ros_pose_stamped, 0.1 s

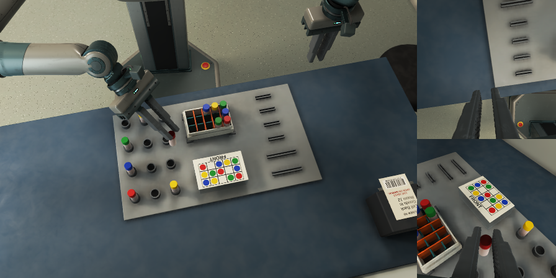R 629 73 937, 42 56 -71, 80 -60 0, 19. L 461 479 1012, -1 0 -100, 14 -99 0, 17. Base. Camera 1053 152 1791, -42 2 -91, 6 100 0
right_pose: {position: {x: 0.6291, y: 0.0732, z: 0.9373}, orientation: {x: -0.827, y: -0.414, z: -0.340, w: 0.169}}
right_gripper: {position: 0.0190}
left_pose: {position: {x: 0.4611, y: 0.4794, z: 1.0125}, orientation: {x: 0.997, y: 0.072, z: -0.003, w: 0.002}}
left_gripper: {position: 0.0170}
base: {forward: 0.0000, left: 0.0000, turn_left: 0.000}

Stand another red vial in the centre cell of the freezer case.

right_pose: {position: {x: 0.5822, y: 0.1337, z: 0.9442}, orientation: {x: -0.827, y: -0.414, z: -0.341, w: 0.171}}
right_gripper: {position: 0.0000}
left_pose: {position: {x: 0.4611, y: 0.4790, z: 1.0126}, orientation: {x: 0.997, y: 0.071, z: -0.003, w: 0.002}}
